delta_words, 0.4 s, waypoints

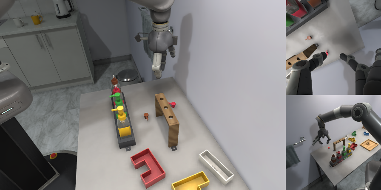R 48 414 678, -1 100 0, 32 1 95, 41, tips 0 -33 176, 30 125 157, 0 31 178, -30 125 157. Base. Camera 578, -4 63 78, 100 7 0

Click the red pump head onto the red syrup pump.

R right 52 down 70 near 59 ccw 18 open 1t500500500i500500500m500501500r500500500 B500500500
